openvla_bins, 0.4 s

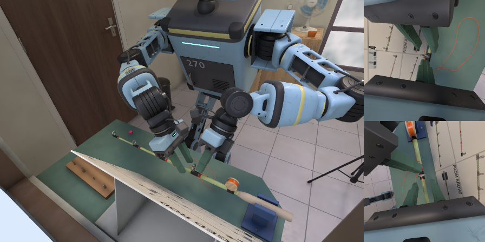R 9 127 569, 44 83 34, -52 54 -66, 32. L 55 133 553, -40 87 29, 49 -6 87, 0. Base. Camera 562, -5 -79 -61

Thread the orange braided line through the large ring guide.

132 128 124 128 129 129 1 128 128 128 128 128 128 0 128 128 128
